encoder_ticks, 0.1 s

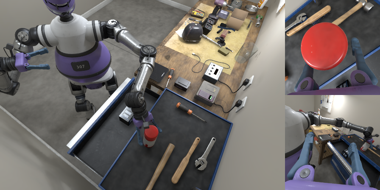R joints 44 34 -10 128 -59 70 -20, 327 -97 1246, -15 99 -7, 99 15 -1, 100. L joints 92 33 -85 61 55 -69 -126, 759 346 1067, 63 25 -74, 37 -93 0, 99. Torso joints 241. Camera 967 232 1816, -51 15 -85, 21 98 4
2546,2434,1933,3500,1376,2842,1820,100,3092,2427,1081,2743,2675,1264,615,99,241

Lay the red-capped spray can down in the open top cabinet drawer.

2546,2434,1933,3500,1376,2842,1820,100,3092,2427,1082,2743,2675,1263,615,60,241
